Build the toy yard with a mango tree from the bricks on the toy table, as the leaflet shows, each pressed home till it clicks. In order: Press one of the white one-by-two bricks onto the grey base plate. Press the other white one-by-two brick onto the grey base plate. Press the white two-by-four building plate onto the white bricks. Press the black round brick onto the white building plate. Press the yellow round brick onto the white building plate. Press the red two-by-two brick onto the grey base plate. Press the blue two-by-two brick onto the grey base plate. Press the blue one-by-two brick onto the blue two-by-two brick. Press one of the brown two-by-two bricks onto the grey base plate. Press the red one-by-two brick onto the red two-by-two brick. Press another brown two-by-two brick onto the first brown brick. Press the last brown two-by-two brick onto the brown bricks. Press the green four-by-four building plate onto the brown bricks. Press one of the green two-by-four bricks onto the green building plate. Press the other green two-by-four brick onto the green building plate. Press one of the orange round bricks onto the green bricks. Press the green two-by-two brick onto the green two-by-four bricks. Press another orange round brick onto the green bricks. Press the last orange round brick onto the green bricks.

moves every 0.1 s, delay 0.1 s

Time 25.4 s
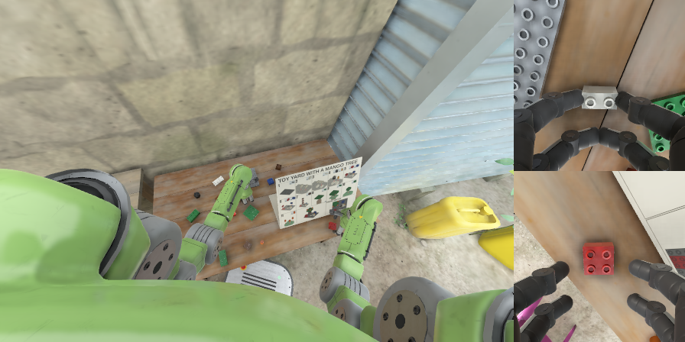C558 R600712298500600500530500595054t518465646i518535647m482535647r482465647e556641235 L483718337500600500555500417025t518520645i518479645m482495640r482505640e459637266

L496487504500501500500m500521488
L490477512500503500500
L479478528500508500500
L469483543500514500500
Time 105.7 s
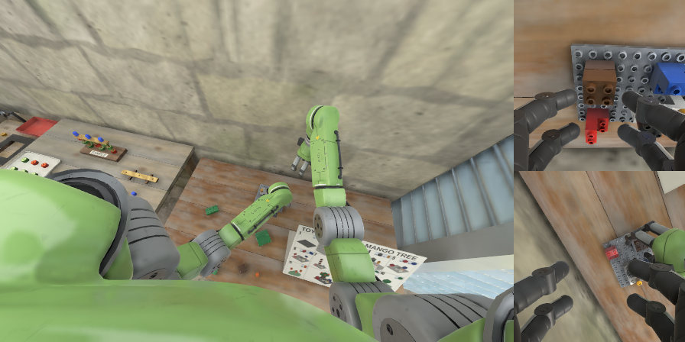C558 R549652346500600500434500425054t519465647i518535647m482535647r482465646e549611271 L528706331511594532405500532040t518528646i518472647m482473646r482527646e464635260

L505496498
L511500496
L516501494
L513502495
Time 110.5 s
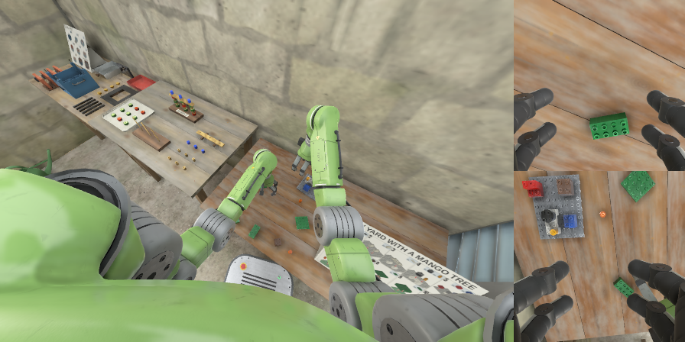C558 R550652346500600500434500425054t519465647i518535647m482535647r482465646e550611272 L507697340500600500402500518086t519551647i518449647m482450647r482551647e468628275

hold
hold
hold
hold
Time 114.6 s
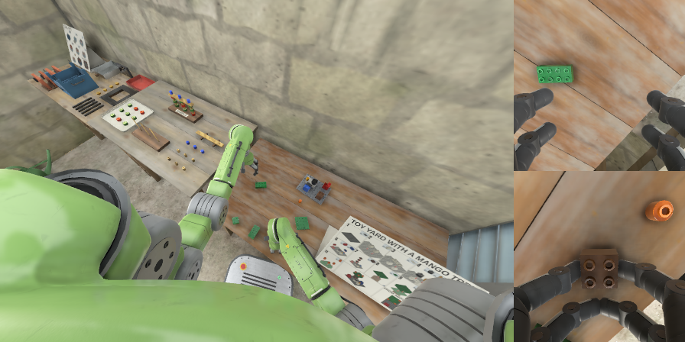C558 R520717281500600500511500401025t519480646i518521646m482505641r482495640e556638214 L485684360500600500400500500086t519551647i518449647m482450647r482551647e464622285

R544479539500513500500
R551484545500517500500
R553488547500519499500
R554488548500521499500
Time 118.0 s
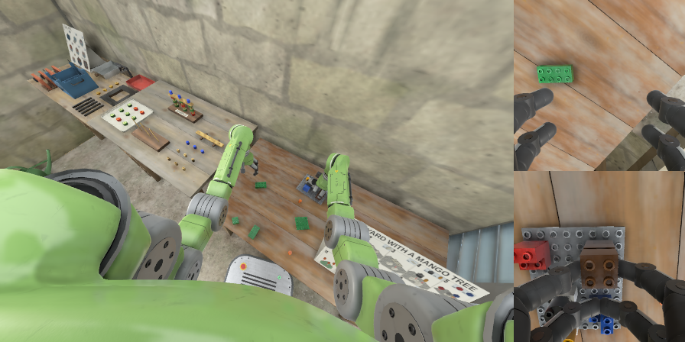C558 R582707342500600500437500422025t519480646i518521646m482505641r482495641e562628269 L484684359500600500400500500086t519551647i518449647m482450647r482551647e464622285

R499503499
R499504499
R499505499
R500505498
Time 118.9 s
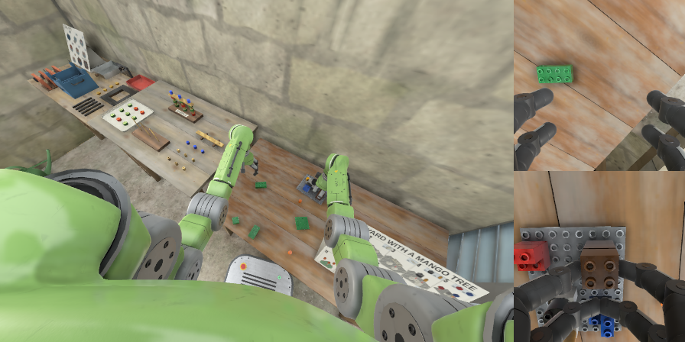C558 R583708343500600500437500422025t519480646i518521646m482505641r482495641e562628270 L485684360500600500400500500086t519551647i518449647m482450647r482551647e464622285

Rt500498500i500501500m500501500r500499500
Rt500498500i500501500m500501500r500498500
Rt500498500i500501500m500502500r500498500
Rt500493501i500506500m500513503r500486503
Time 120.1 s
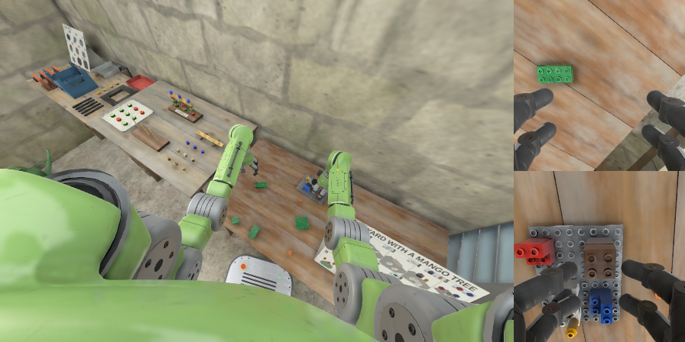C558 R582701342500600500437500422040t518473647i518528647m482527647r482473646e562627268 L484684359500600500400500500086t519551647i518449647m482450647r482551647e464622285

R494499491
R491501487
R491502487
R493502491
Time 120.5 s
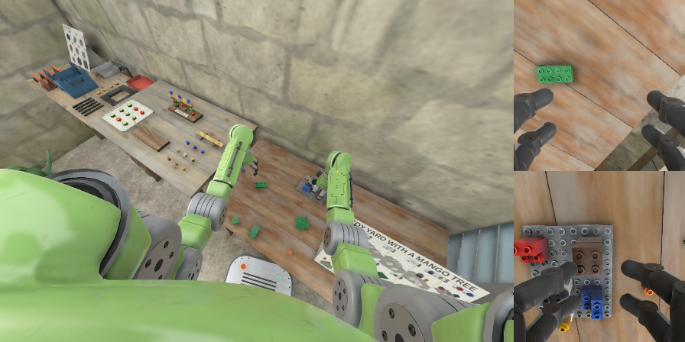C558 R580700339500600500437500422040t518473647i518528647m482528647r482473646e560629264 L484684359500600500400500500086t519551647i518449647m482450647r482551647e464622285

R496504496
R499508498
R500510498
R500511497
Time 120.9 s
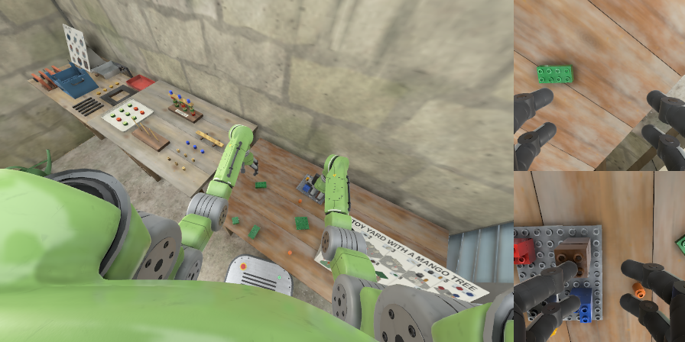C558 R578703337500600500437500422040t518473647i518528647m482528647r482473646e559630262 L484684360500600500400500500086t519551647i518449647m482450647r482551647e464622285

R499513496
R498515495t500498501
R498516495t500496502
hold
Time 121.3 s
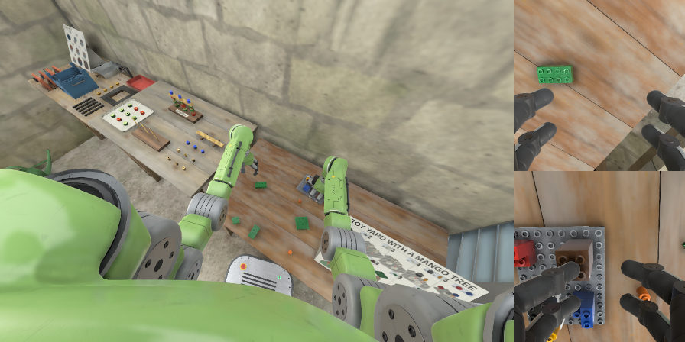C558 R579704338502600502437503422037t518475645i518528647m482528647r482473646e559631263 L485684360500600500400500500086t519551647i518449647m482450647r482551647e464622286

Rt500494503
hold
Rt500493504
R498509495t500492504
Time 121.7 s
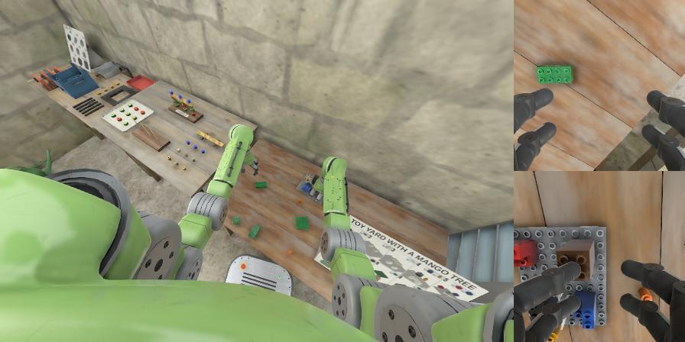C558 R579705338503600502437504423036t518476644i518528647m482528647r482473646e559631263 L485684360500600500400500500086t519551647i518449647m482450647r482551647e465622287

R498501496t500491505
R499496498t500491504
R500491499
R499485497499501502500
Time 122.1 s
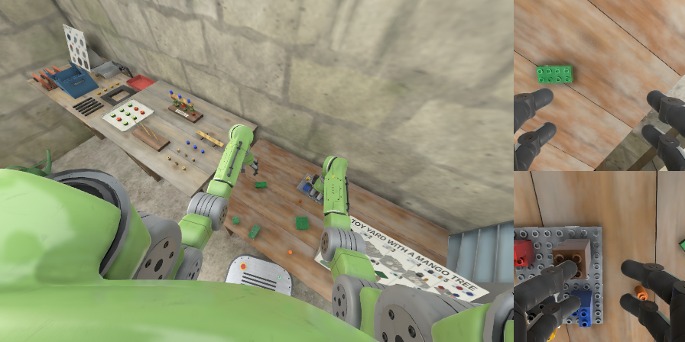C558 R578703337502600501437501422042t519470648i518528647m482528647r482473646e559631262 L485684360500600500400500500086t519551647i518449647m482450647r482551647e464622286

R497481494500504501500t500499500
R492483488500512500500t500504498
R486488482500521500500t500505497
R485492482500522500500t500505498
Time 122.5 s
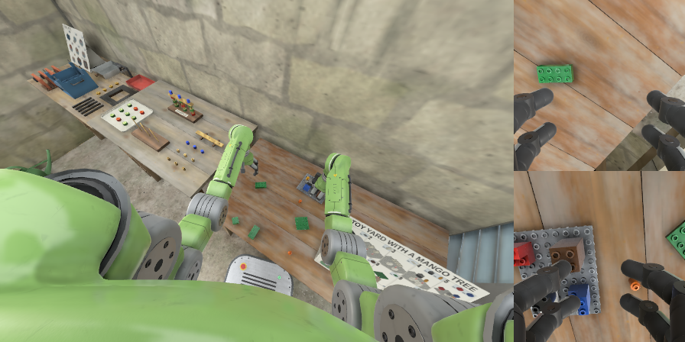C558 R576697334500600500430500428045t519467649i518528647m482528647r482473646e558631259 L484683359500600500400500500086t519551647i518449647m482450647r482551647e464622285

R488495485500518501500
R493497491499510501500
hold
R500500499500500500500
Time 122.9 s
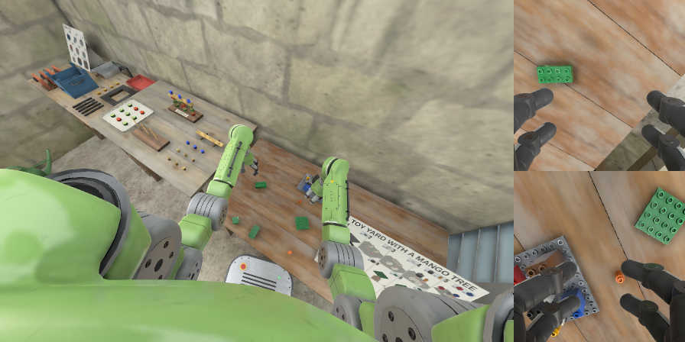C558 R571694329500600500414500449040t519472647i518528647m482528647r482473646e555633253 L484683360500600500400500500086t519551647i518449647m482450647r482551647e464622285

R500500499500500500500
hold
Rt500496501i500503501m500504501r500496502
Rt500483504i500516504m500516504r500483504
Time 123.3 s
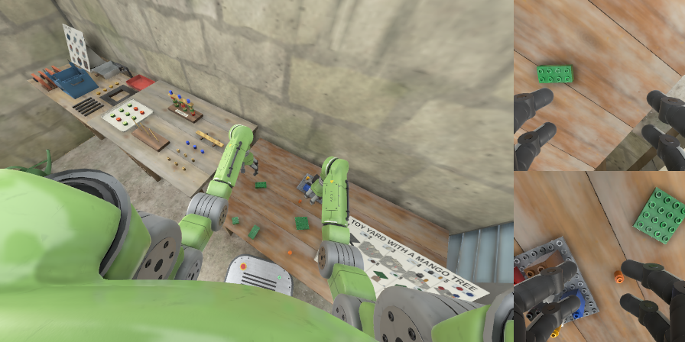C558 R571694328500600500414500449040t519472647i518528647m482528647r482473646e555633253 L484684359500600500400500500086t519551647i518449647m482450647r482551647e464622285

Rt500470503i500532503m500532503r500468503
Rt500464500i500536500m500539499r500463500
Rt500472497i500532496m500532496r500468496
Rt500483496m500518496r500481496
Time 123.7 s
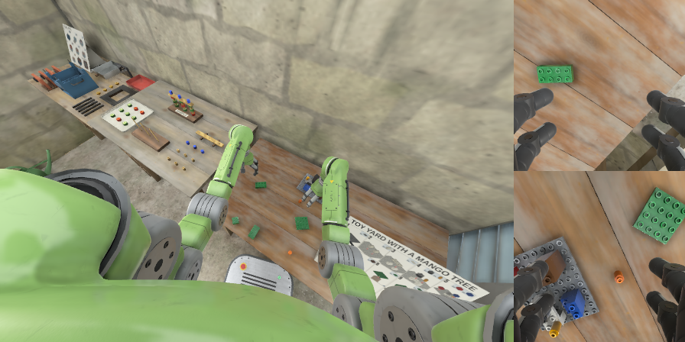C558 R571694328500600500414500449106t519438650i518560650m482562650r482439650e555633253 L484684360500600500400500500086t519551647i518449647m482450647r482551647e464622285

Rt500490497
Ri500503499
Rt500498500
Rt500503500i500499500m500499500r500501500
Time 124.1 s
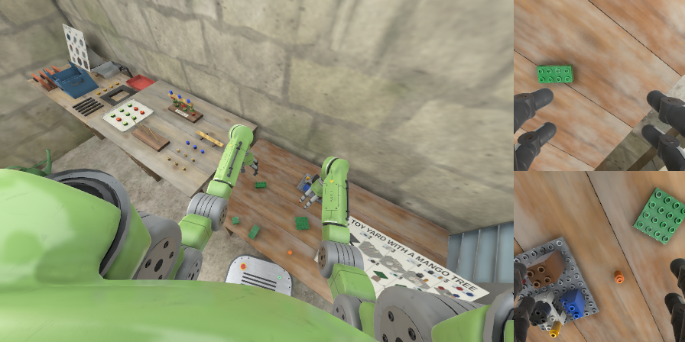C558 R571694328500600500414500449126t519425646i518574647m482573647r482426647e555633253 L484684360500600500400500500086t519551647i518449647m482450647r482551647e464622285

R498501496t500511500i500493500m500494500r500507500
R496503493500499500500t500512500i500488500m500488500r500512500
R494505489500498500500t500511500i500489500m500489500r500511500
R493506486500497500500t500508500i500489500m500489500r500511500
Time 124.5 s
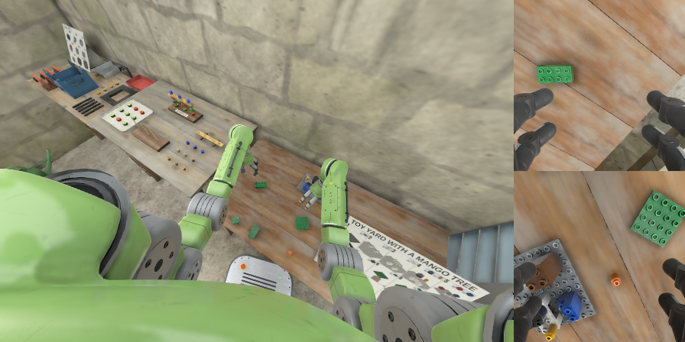C558 R570695327500600500414500448117t519434647i518567647m482567647r482433647e555633251 L484684359500600500400500500086t519551647i518449647m482450647r482551647e464622285

R492508483500496500500t500506500i500489500m500489500r500511500
R492508483500495500500t500505500i500489500m500489500r500511500
R492508484500495500500t500505500i500489500m500489500r500511500
R491508484500495500500t500506500i500489498m500489498r500511498e496501485
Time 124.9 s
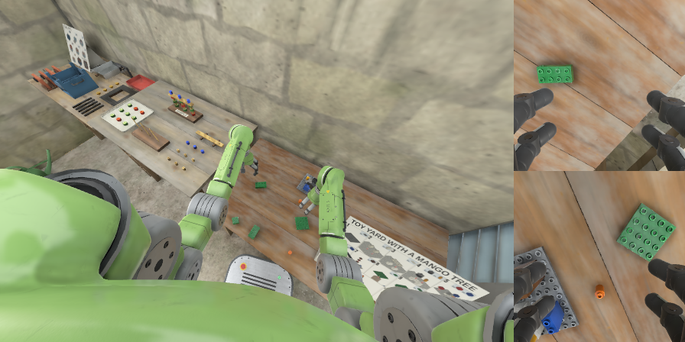C558 R567698321500600500418500443094t519443647i518553647m482553647r482447647e553635245 L484684360500600500400500500086t519551647i518449647m482450647r482551647e464622285

R491508484500495500500t500507499i500489493m500489493r500511493e496501485
R492508484500495500500t500508499i500495497m500495497r500505497e497502485
R492509484500494500500t500509497i500496495m500496495r500504495e497503485
R492509484500494500500t500509494e497503485
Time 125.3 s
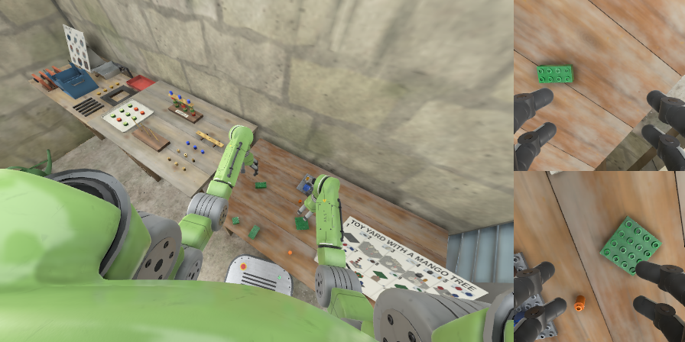C558 R563703314500600500422500437073t519452646i518540642m482540642r482460642e552637238 L484684360500600500400500500086t519551647i518449647m482450647r482551647e464622285

R492509484500495500500t500501501i500493498m500493498r500507498e498503485
R492509484500496500500t500498502i500500499m500500499r500500499e498502486
R492510486500497500500t500503499i500498500m500498500r500502500
R492512486500497500500t500512496i500490498m500490498r500510498
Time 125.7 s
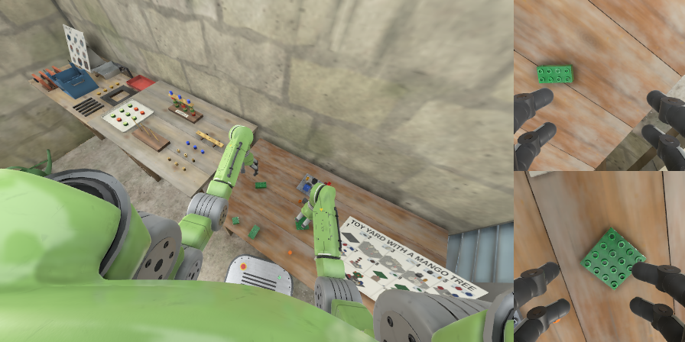C558 R559708307500600500428500431065t519456645i518537640m482537640r482463640e550638231 L484684360500600500400500500086t519551647i518449647m482450647r482551647e464622285

R495512490t500518494i500481495m500481495r500519495
R498511495t500499497i500504500m500504500r500496500
R500508499i500510501m500510501
R500505499t500491500
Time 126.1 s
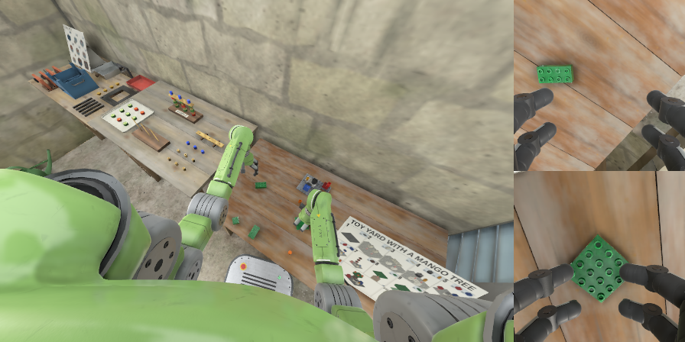C558 R558713304500600500429500429046t519467640i518529639m482529639r482471638e550639228 L484684360500600500400500500086t519551647i518449647m482450647r482551647e464622285

hold
Rr500498500
R500500499
hold
hold
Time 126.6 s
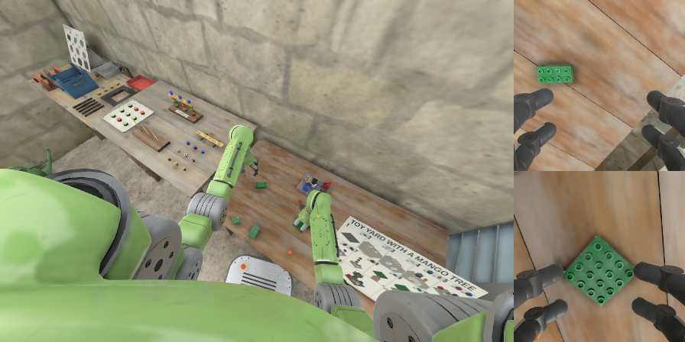C558 R558714304500600500429500429061t519461640i518538639m482538640r482461640e550639228 L484684360500600500400500500086t519551647i518449647m482450647r482551647e464622285

R500506500500499500500
R500515500500498500500
R499518500500498500500
R500515500
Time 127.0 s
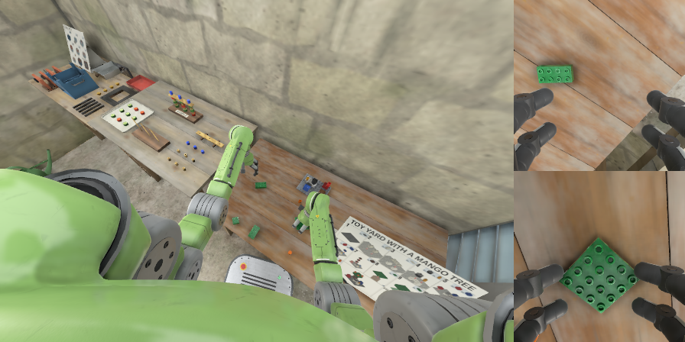C558 R558718304500600499431500428061t519461640i518538639m482538639r482461640e550640229 L484684360500600500400500500086t519551647i518449647m482450647r482551647e464622285

R500510499
R500505499
hold
hold
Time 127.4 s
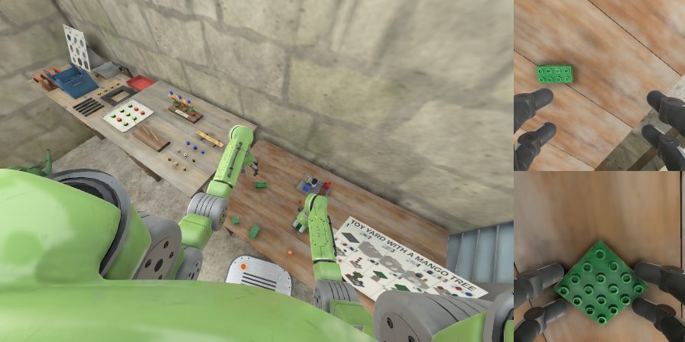C558 R558722304501600500431500428061t519461640i518538639m482538639r482461640e550641230 L484684360500600500400500500086t519551647i518449647m482450647r482551647e464622285

R500502499t500503497i500496495m500496495r500504495
R500504499t500510491i500491491m500491491r500510491
R500504499t500512491i500488492m500488492r500512492
R500503499t500508495i500501500m500501500r500499500
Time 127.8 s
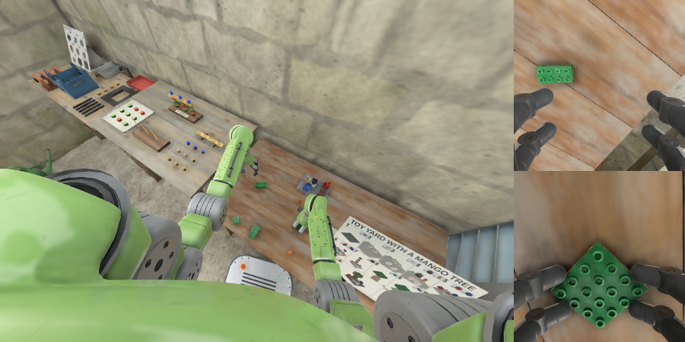C558 R558723304501600500431500428052t519466635i518534634m482534634r482466634e550641230 L484684360500600500400500500086t519551647i518449647m482450647r482551647e464622285

R500502499t500500504i500495501m500495501r500506501
Rt500500505i500491500m500492500r500508500
Rt500498505i500493500m500493500r500507500
Ri500493499r500505499
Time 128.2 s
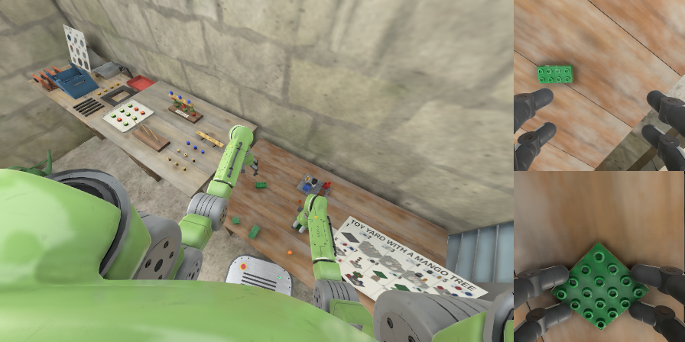C558 R558723304501600500431501428052t519467636i518534635m482534635r482466635e550641230 L485684360500600500400500500086t519551647i518449647m482450647r482551647e464622286

R499503499500500501500t500501502m500493499r500507499
Rt500502501i500492498m500492498r500508498
R500504499
hold
Rt500503501i500490498m500490498r500510498
Rt500504500i500489497m500489497r500511497
Rt500505500i500488497m500488497r500512497
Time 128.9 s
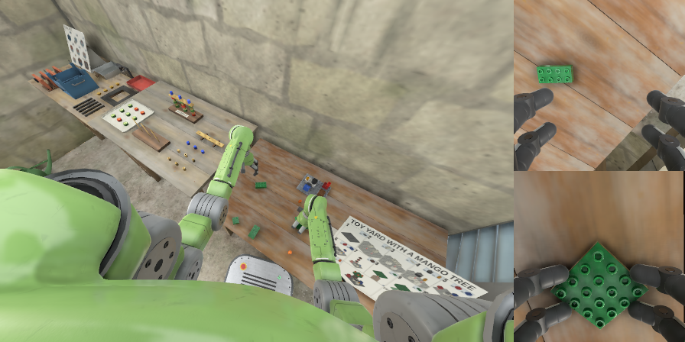C558 R558723305501600501431501428051t519467636i518534635m482534635r482466635e550641230 L485684360500600500400500500086t519551647i518449647m482450647r482551647e464622286

Rt499506500i500486496m500487496r500513496
R500502499i500485496m500486496r500514496
R503491502499501501500t499507500m500485496r500515496
R507478509500503501500
R518470523500511500500
R527468534500521500500t500509497r500516495
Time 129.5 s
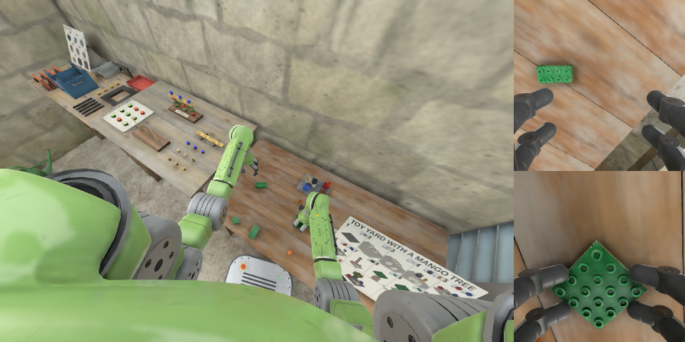C558 R559718306500600500429500429051t519466638i518533635m482533635r482465636e550640231 L484684360500600500400500500086t519551647i518449647m482450647r482551647e464622285

R533469541500527500500
R534472543500530500500
R535475544500530500500
R534479543500527500500
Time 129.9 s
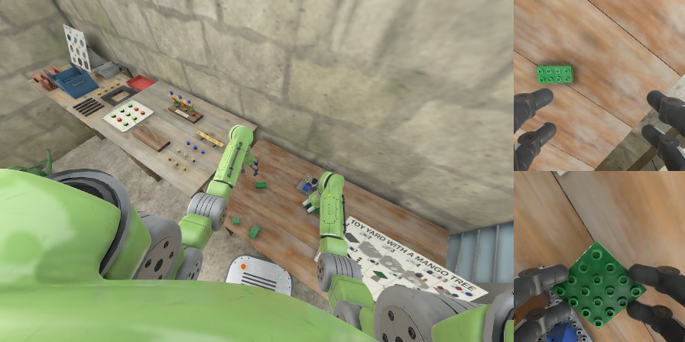C558 R573706323500600500408500460051t519466638i518533635m482532635r482465636e555636248 L484684360500600500400500500086t519551647i518449647m482450647r482551647e464622285

R528488535500520500500
R520498525500511499500
R510506512500504499500
R503509503501501500500
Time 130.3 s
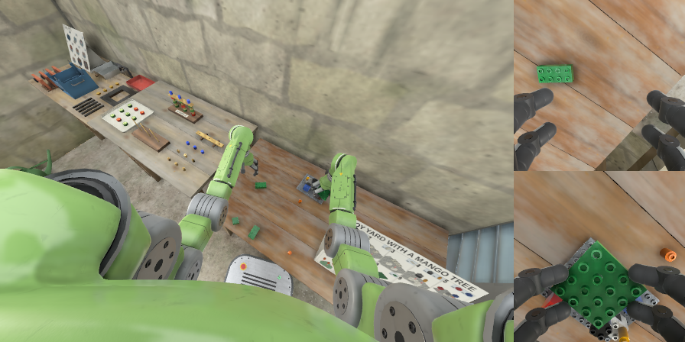C558 R585701338500600499401500490051t519466638i518533635m482532635r482465636e562630265 L484684359500600500400500500086t519551647i518449647m482450647r482551647e464622285

R500506499
hold
hold
hold
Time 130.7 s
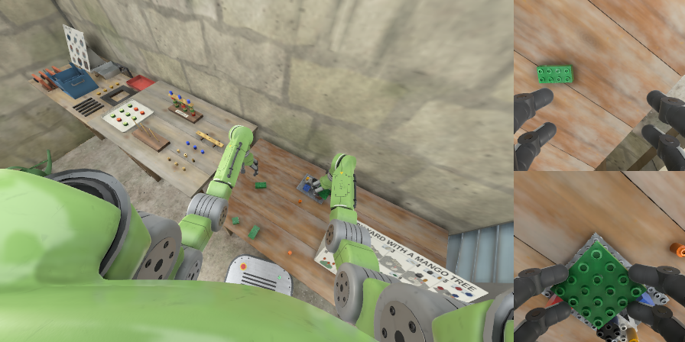C558 R586704339500600500400500491051t519466638i518533635m482532635r482465636e563629266 L484684359500600500400500500086t519551647i518449647m482450647r482551647e464622285

R500502501498498497500
R500504503497497494500
R500503502498498496500
hold
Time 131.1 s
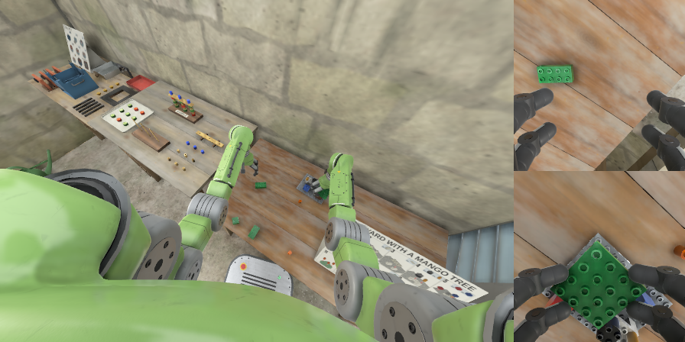C558 R586705340504600498401504488051t519466638i518533635m482532635r482465636e562629268 L484684359500600500400500500086t519551647i518449647m482450647r482551647e464622285

hold
R500498499m500487497
hold
hold
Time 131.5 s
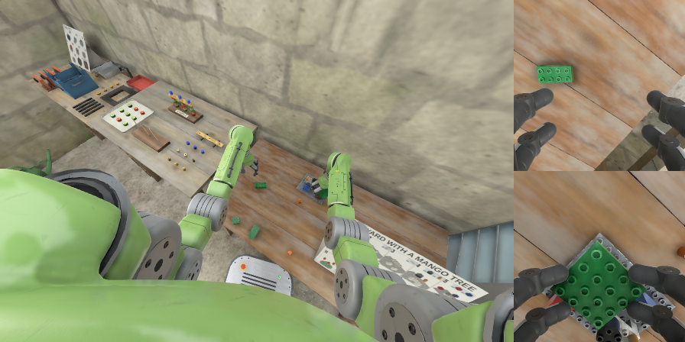C558 R586705340505600497401504488051t519466638i518533635m482532635r482465636e562628269 L484684359500600500400500500086t519551647i518449647m482450647r482551647e464622285

R500501499
R500503499
R499505498
R499508497
